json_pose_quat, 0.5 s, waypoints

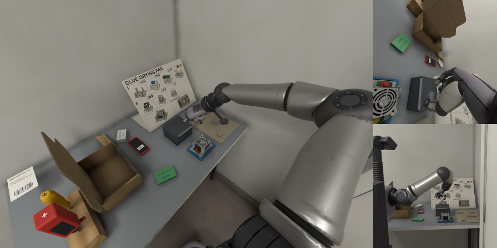R 505 -272 162, 24 -10 -97, 40 92 1, 9, tips 15 24 90, 14 55 92, 6 36 62, -8 34 55. Base. Head -27 44. Camera 121 -42 595, 64 -33 -70, -46 -89 0
{"arm": {"position": [0.505, -0.272, 0.162], "rotation": [0.127, 0.200, 0.971, -0.023], "gripper": 0.009, "thumb": [0.015, 0.024, 0.090], "index": [0.014, 0.055, 0.092], "middle": [0.006, 0.036, 0.062], "ring": [-0.008, 0.034, 0.055]}, "base": [0.000, 0.000, 0.000], "head": [-0.477, 0.770]}

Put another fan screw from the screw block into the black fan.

{"arm": {"position": [0.507, -0.271, 0.161], "rotation": [0.126, 0.200, 0.971, -0.024], "gripper": 0.010, "index": [0.015, 0.054, 0.092]}, "base": [0.024, 0.019, 0.238]}
